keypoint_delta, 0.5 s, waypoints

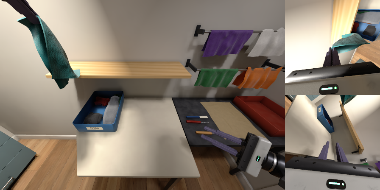R 283 394 232, -72 18 66, 25 -83 50, 29. L -355 -9 400, -27 63 73, 22 78 -59, 3. Base. Head 0 38. Camera 577, 0 61 79, 100 0 0

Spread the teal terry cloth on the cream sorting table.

R500500500 L560512487499507491500516487
